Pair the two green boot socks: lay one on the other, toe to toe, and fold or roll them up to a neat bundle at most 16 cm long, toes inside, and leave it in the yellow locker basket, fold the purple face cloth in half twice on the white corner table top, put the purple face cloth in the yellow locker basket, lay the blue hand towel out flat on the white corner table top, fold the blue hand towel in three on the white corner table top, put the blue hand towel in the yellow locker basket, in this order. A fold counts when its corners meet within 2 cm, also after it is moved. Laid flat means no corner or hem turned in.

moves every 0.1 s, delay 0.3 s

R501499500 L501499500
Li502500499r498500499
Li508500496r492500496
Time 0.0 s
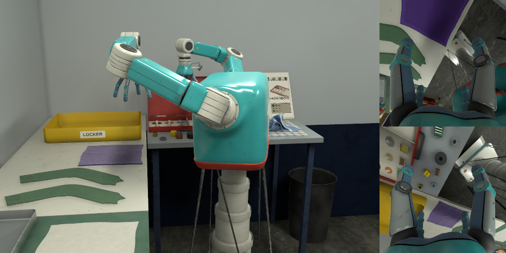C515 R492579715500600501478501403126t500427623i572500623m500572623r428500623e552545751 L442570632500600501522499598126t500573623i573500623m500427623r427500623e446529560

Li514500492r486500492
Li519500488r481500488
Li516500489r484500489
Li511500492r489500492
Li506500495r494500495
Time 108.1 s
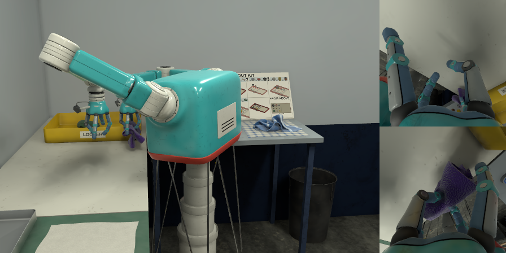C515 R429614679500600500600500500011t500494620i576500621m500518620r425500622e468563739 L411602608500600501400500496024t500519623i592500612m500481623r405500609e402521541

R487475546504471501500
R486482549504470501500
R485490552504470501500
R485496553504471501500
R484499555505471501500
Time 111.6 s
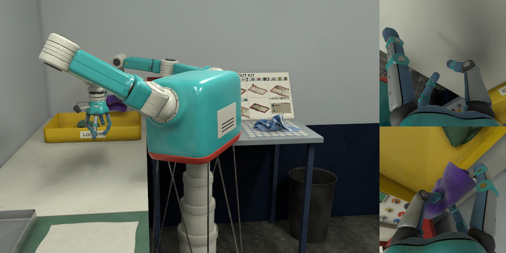C515 R399600779488598518491481598010t500494620i575500622m500518620r425500622e473556744 L411602608500600501400500496024t500519623i592500612m500481623r405500609e402521541

R503530488496499499500
R502536488
R502537489498499500500
R503534488497499500500
R503530485495499499500
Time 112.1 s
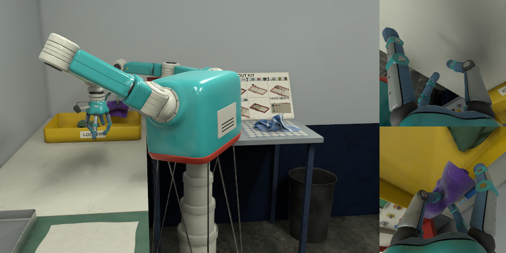C515 R399609775489598514490485598010t500494620i575500622m500518620r425500622e475561746 L411602608500600501400500496024t500519623i592500612m500481623r405500609e402521541

R502523485495500499500t500523481
R502519486496499499500
R501513490498499499500
R501507494
R501503496500500499500
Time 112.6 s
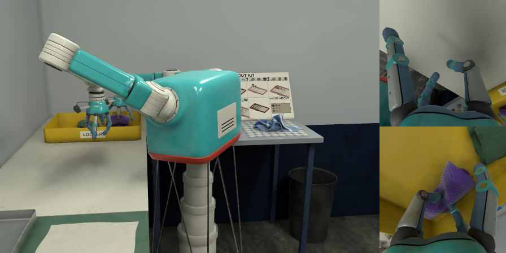C515 R400627768490599508489491599010t500494620i575500622m500517620r425500622e476570746 L411602608500600501400500496024t500519623i592500612m500481623r405500609e402521541

R502500497
R502498497
R502498497t500523481m500469477
R501498497t500522483m500471480
R501498496t500521484m500472481
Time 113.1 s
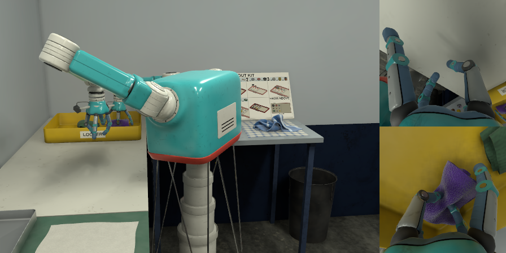C515 R400632764491599506489493599010t500494620i575500622m500517620r425500622e476573746 L411602608500600501400500496024t500519623i592500612m500481623r405500609e402521541

R501498496t500514490i505500498m500477488r494500497
R501498496t500498499i511500494m500492498r488500494
R501498496t500487502i516500491m500503503r484500491
R501499496t500486502i512500493m500505503r486500491
R501499497t500486501i511500492m500509503r491500493
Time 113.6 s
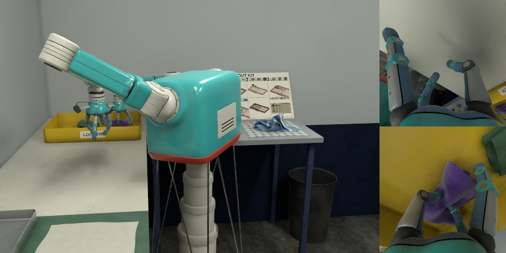C515 R401632763491599506489493599011t500493621i576500621m500517620r424500621e477573747 L411602608500600501400500496024t500519623i592500612m500481623r405500609e402521541

R501498496t500490500i506500494r495500496
R501498496i504500497m500510501r497500497
R501499496t500498500i503500497m500509501
R502499497t500498500i503500497m500511500r497500497
R501498497t500497500m500510499r498500498
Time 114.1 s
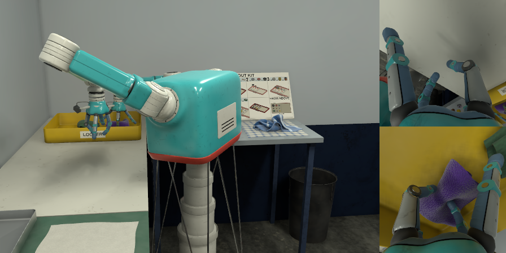C515 R401632761491599506489493599035t500474623i593500611m500523623r408500612e477572747 L411602608500600501400500496024t500519623i592500612m500481623r405500609e402521541

R501498496t500495500m500509499r498500498
R501498496m500502500
Rt500498500m500497500r496500496
Rm500495500
hold
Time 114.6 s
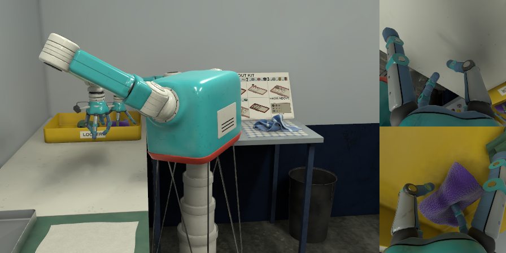C515 R401632759491599506489493599053t500469623i596500609m500536623r408500612e478572747 L411602608500600501400500496024t500519623i592500612m500481623r405500609e402521541

hold
hold
R501495499t500499500m500499500
R501490499m500500499
R500480500m500501500
R500470500m500501500
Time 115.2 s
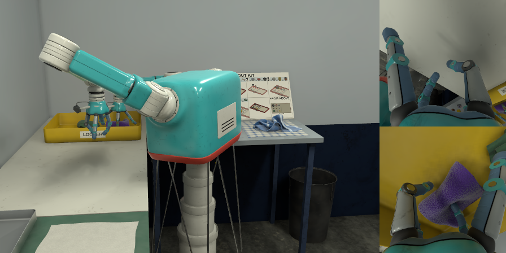C515 R401632759491599506489493599053t500467623i596500608m500534623r408500612e478572748 L411602608500600501400500496024t500519623i592500612m500481623r405500609e402521541

R501462500
R501460499
R501468500
R500478500
R500488500
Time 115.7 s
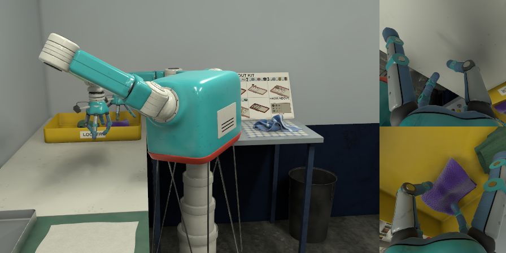C515 R401620759491599506489493599054t500466623i596500608m500534623r408500612e478567748 L411602608500600501400500496024t500519623i592500612m500481623r405500609e402521541

hold
R501498499
hold
Rt500504500m500496500
R501500500t500512500m500488500
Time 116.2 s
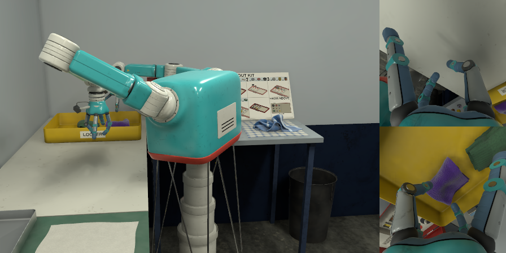C515 R401610759491599506489493599054t500466623i596500608m500534623r408500612e478562748 L411602608500600501400500496024t500519623i592500612m500481623r405500609e402521541

R500502500t500512500
R500504500t500512500m500488500
R500505500500500499500t500511500m500488500
R500506500t500504498m500494498
R499506500t500514493i497500503m500480490r498500498
R499506500499500500500t500502499i501500500m500496499r496500496
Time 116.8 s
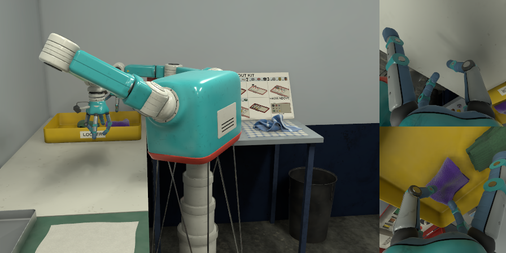C515 R401612759491599506489493599031t500478623i596500608m500523623r408500612e478562748 L411602608500600501400500496024t500519623i592500612m500481623r405500609e402521541

R499506500t500511496i498500502m500485493r497500498
R499506500t500516490i496500503m500478484r499500499
R499507500500500499500t500498502i500500499m500502502r496500496
R500507500t500498502i498500501m500501502r501500501
R500506500t500491505i505500496m500512507r497500497
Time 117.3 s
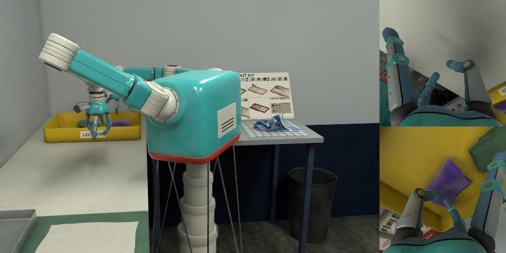C515 R400616759492600505489495599005t500490620i596500609m500509619r408500612e476564747 L411602608500600501400500496024t500519623i592500612m500481623r405500609e402521541

R499506501t500500501m500501501r499500499
R499506501499500500500t500496502i504500497m500507504r498500498
R500508500i503500497r497500497
R500510500i502500498r497500497
R500512502r497500497
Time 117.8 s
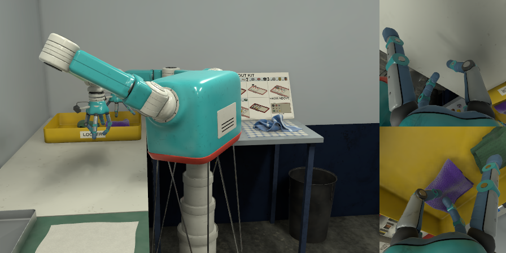C515 R400620759493600504489495599008t500488622i593500612m500510621r406500611e475566746 L411602608500600501400500496024t500519623i592500612m500481623r405500609e402521541

R500513503
R500511505501500502500
R500509506502500503500
R501508507502500502500
R501508506502500502500
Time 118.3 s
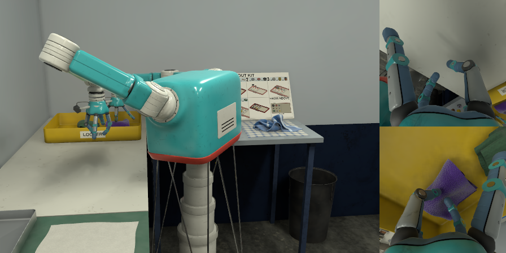C515 R399626760494600503489496599013t500487623i596500609m500513623r407500612e474570744 L411602608500600501400500496024t500519623i592500612m500481623r405500609e402521541

R500507505
R500506504501500501500
hold
R501496500
R501487500
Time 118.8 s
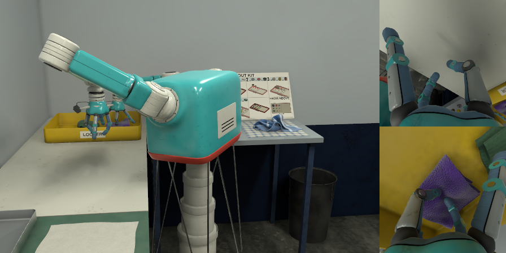C515 R399632764490599507489492599013t500487623i596500608m500513623r407500612e475572745 L411602608500600501400500496024t500519623i592500612m500481623r405500609e402521541

R501479499t500496500m500506500
R501471497499500499500t500494500m500507500
R502467495
R503466494499500498500m500503500
R503468494498500497500
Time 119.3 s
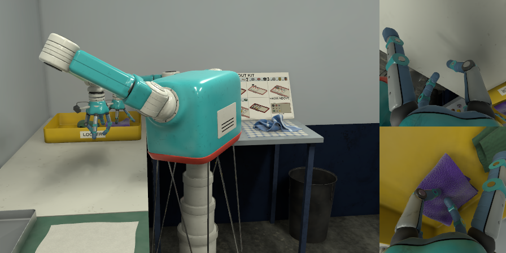C515 R399628764489599507489492599014t500486623i596500608m500514623r407500612e475571746 L411602608500600501400500496024t500519623i592500612m500481623r405500609e402521541

R502475495
R501484496499500499500
R501491498
hold
hold
